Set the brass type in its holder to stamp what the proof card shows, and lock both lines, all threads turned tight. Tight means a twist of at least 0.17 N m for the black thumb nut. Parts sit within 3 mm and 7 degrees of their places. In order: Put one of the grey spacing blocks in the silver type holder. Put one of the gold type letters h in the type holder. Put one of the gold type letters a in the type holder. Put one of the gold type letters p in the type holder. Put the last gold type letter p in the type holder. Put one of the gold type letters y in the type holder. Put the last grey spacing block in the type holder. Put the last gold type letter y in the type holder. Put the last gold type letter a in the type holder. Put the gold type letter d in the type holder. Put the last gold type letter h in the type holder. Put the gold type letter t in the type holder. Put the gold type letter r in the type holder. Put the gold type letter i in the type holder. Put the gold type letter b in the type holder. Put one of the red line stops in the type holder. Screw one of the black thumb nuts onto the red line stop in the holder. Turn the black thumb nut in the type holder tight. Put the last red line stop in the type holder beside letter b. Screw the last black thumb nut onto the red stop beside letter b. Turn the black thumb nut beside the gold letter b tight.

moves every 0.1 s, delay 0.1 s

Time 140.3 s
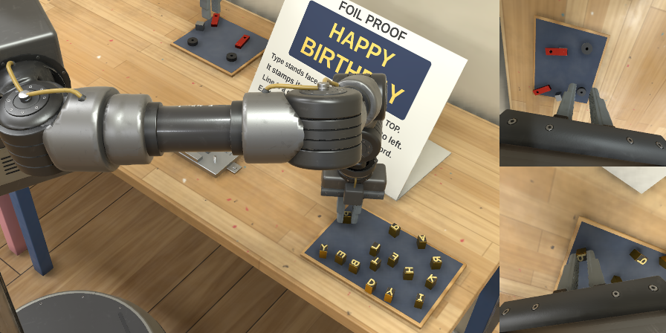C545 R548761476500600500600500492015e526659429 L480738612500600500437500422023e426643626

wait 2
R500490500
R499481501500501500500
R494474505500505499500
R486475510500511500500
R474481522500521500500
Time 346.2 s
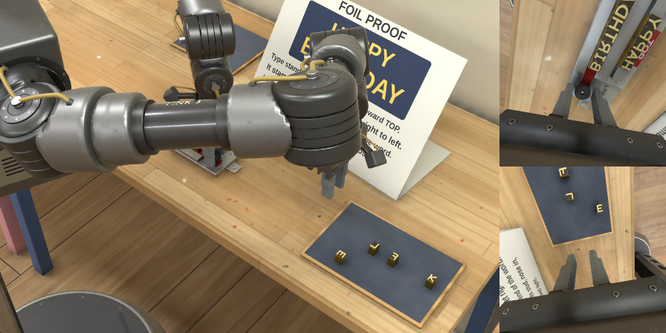C545 R539738473500600500437500422023e523647419 L485760516500600500541500591031e466668568

hold
hold
hold
L500500500500500500469
hold
hold
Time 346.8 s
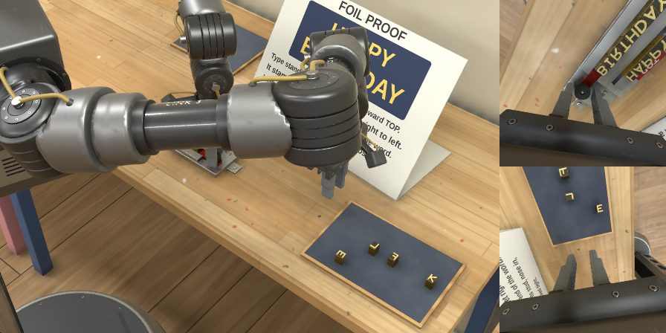C545 R539738473500600500437500422023e523646419 L485760516500600500526500596031e466669568

hold
hold
hold
L499500501500513500500
L499500501500537500500e501488498
L499500501500556500500
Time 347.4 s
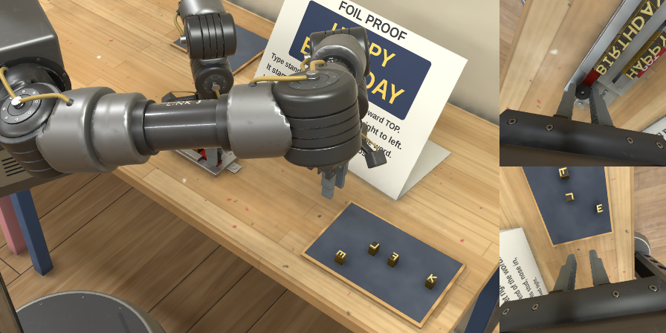C545 R539738473500600500437500422023e523646419 L485760516500600500537500593024e466669568

L499500501500564500500
L499500501500566500500
L500500501500566500500e500482492
L500500501501565500500
L500500501501566500500
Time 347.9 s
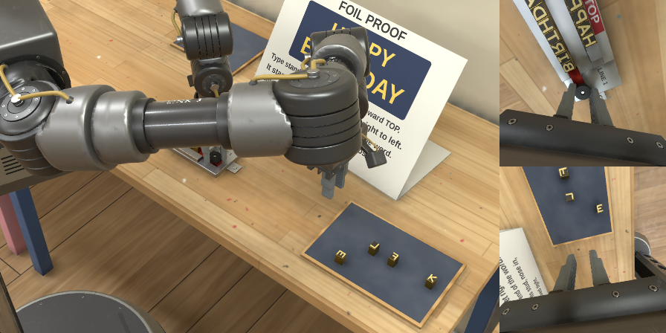C545 R539738473500600500437500422023e523646419 L485760516500600499599500512024e466661566

L500500501501566500500
L500500501500564500500e500492494
L500500501500565500500e500498497
L500500501500564500500e500500498
L500500501500565500500e500500498
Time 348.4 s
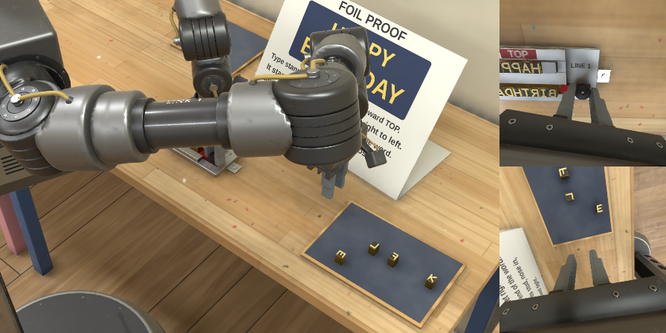C545 R539738473500600500437500422023e523646419 L485760516500600500554500416024e466656563

L500500501500565500500e500498498
L500500501500565500500e500501500
L500500501500566500500e500500498
L500499501500565500500e500501501
L500500500500566500500e500500500
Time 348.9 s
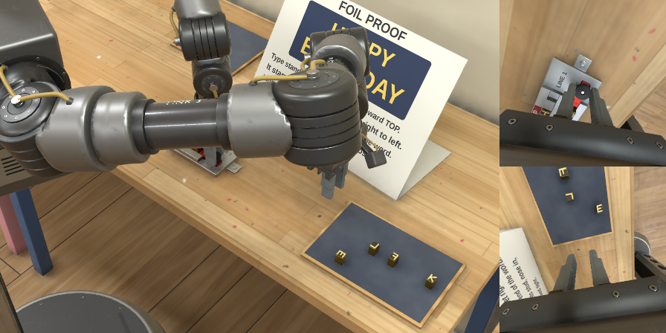C545 R539738473500600500437500422023e523646419 L485760516500600500449500414024e466655563

L500499500500566500500e500501500
L500499500500566500500e500501501
L500499500500565500500
L500500500500565500500e500499500
L500500500500566500500
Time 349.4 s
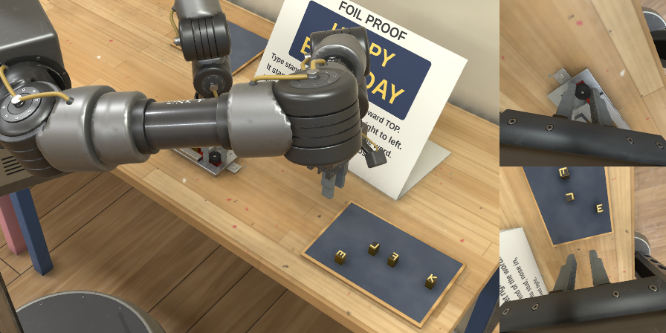C545 R539738473500600500437500422023e523646419 L485760516500600500400500507024e466655563

L500500500500566500500e500500501
L500500500500552500500e500501501
L499500500500529500500
hold
hold
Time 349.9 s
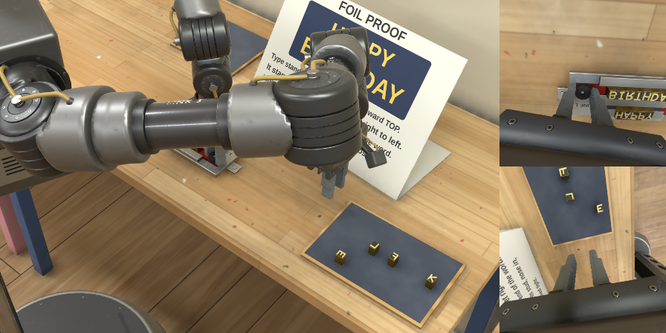C545 R539738473500600500437500422023e523646419 L485760516500600500435500576024e466655563

hold
L499500500500501500511
hold
hold
hold
hold
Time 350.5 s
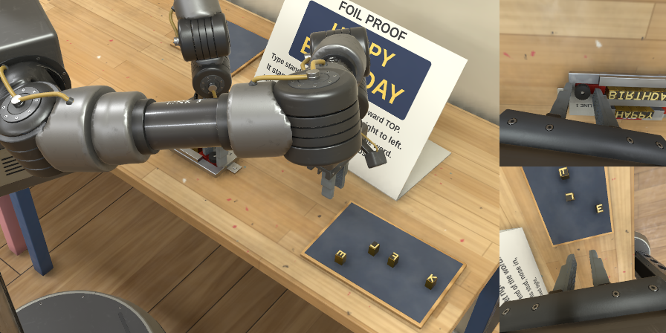C545 R539738473500600500437500422023e523646419 L485760516500600500436500577035e466655562

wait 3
L500490500
L501476501
L503451504
L506431508500500500535
L507429510
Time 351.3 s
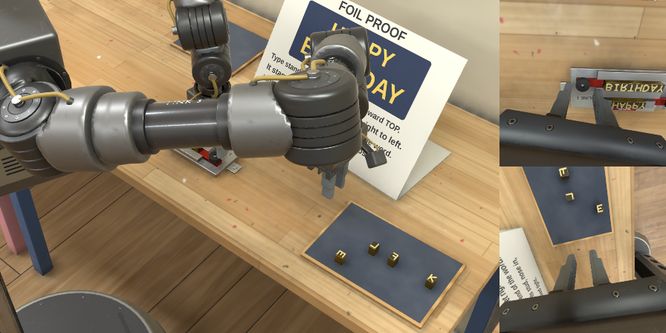C545 R539738473500600500437500422023e523646419 L486751516500600500436500577035e465648564

L506442509500500501500
L503467506
L502487502
hold
hold
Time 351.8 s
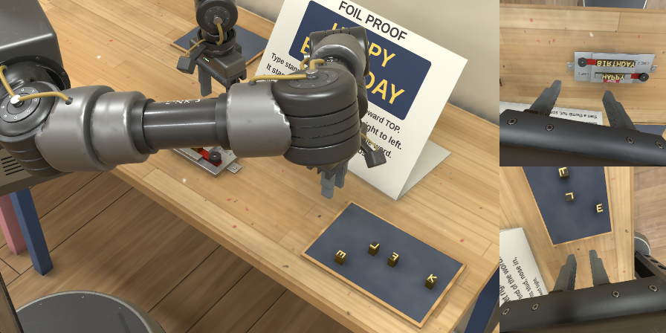C545 R539738473500600500437500422023e523646419 L488727520500600500436500577070e459631568

hold
hold
hold
hold
hold
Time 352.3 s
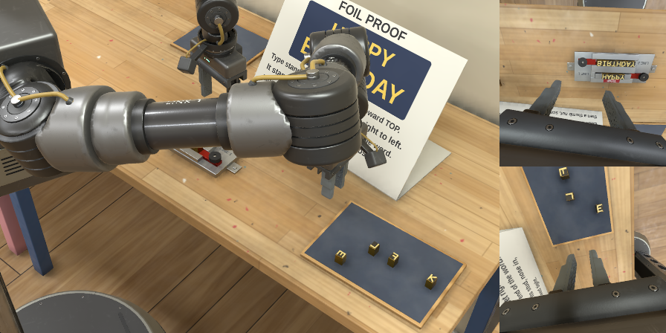C545 R539738473500600500437500422023e523646419 L488727519500600500436500577070e459631568

hold
hold
hold
hold
hold
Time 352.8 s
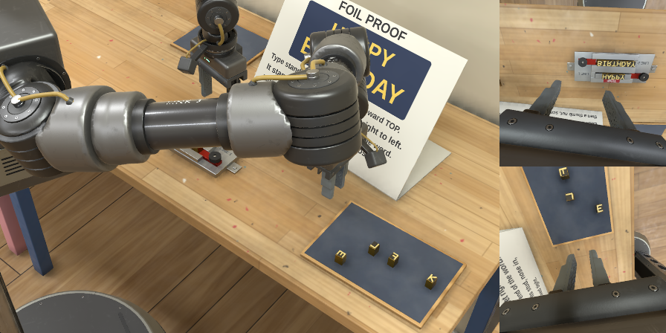C545 R539738473500600500437500422023e523646419 L488727519500600500436500577070e459631568

hold
hold
hold
hold
hold
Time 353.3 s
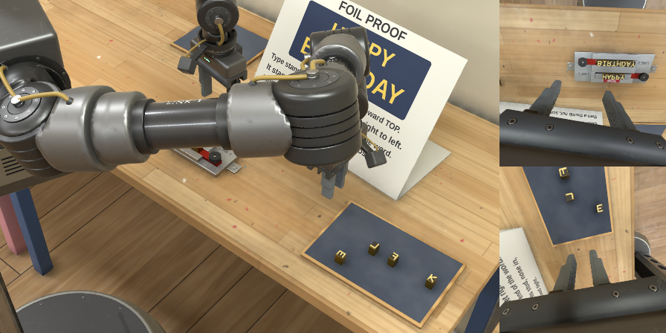C545 R539738473500600500437500422023e523646419 L488727519500600500436500577070e459631568

done
